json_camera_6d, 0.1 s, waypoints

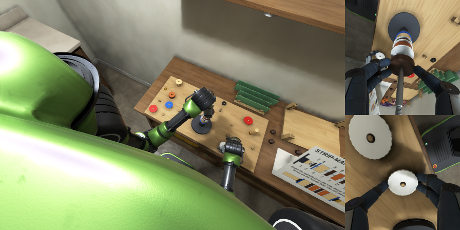R 354 212 869, -5 35 94, -81 53 -24, 53, tips 0 -36 146, 12 35 147, -12 34 147. L 210 -28 730, 33 44 83, 18 -90 40, 42, tips 0 30 145, 12 -31 147, -12 -28 146. Base. Camera 911, 0 -41 -91
{"right": {"position": [0.354, 0.212, 0.869], "rotation": [0.579, 0.773, -0.260, -0.814, 0.529, -0.240], "gripper": 0.053, "thumb": [0.000, -0.036, 0.146], "index": [0.012, 0.035, 0.147], "middle": [-0.012, 0.034, 0.147]}, "left": {"position": [0.210, -0.028, 0.730], "rotation": [-0.927, -0.012, 0.374, 0.175, -0.898, 0.404], "gripper": 0.042, "thumb": [0.000, 0.030, 0.145], "index": [0.012, -0.031, 0.147], "middle": [-0.012, -0.028, 0.146]}, "base": [0.000, 0.000, 0.000]}

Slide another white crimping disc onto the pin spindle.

{"right": {"position": [0.354, 0.212, 0.870], "rotation": [0.578, 0.775, -0.253, -0.814, 0.531, -0.235], "gripper": 0.038, "thumb": [0.000, -0.033, 0.145], "index": [0.012, 0.033, 0.147], "middle": [-0.012, 0.032, 0.147]}, "left": {"position": [0.209, -0.019, 0.750], "rotation": [-0.930, -0.016, 0.368, 0.174, -0.900, 0.399], "gripper": 0.028, "thumb": [0.000, 0.026, 0.145], "index": [0.012, -0.026, 0.146], "middle": [-0.012, -0.025, 0.146]}, "base": [0.000, 0.000, 0.000]}
